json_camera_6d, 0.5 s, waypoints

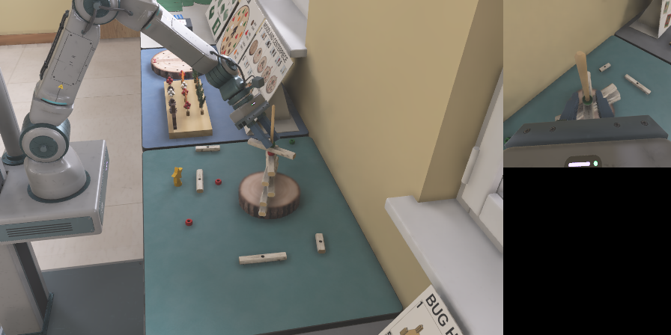R 52 -74 1285, 59 80 12, -51 49 -70, 32. Camera 910, 2 -81 -59
{"arm": {"position": [0.052, -0.074, 1.285], "rotation": [0.621, -0.353, -0.700, -0.513, 0.492, -0.703], "gripper": 0.032}}

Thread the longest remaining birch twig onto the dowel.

{"arm": {"position": [0.003, -0.065, 1.255], "rotation": [0.660, -0.360, -0.660, -0.450, 0.514, -0.730], "gripper": 0.042}}
